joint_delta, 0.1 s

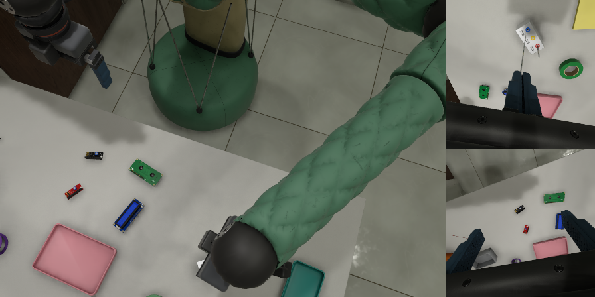R joints 112 19 -84 103 -67 97 -94, 632 110 305, 0 0 -100, 0 100 0, 110. L joints -51 122 50 90 122 -80 -72, 805 476 176, -1 -23 -97, 100 -6 0, 0. Torso joints 492. Camera 867 516 903, -33 -15 -93, -43 90 1

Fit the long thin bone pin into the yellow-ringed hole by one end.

R500500500499501501500500 L483487497460585513437499
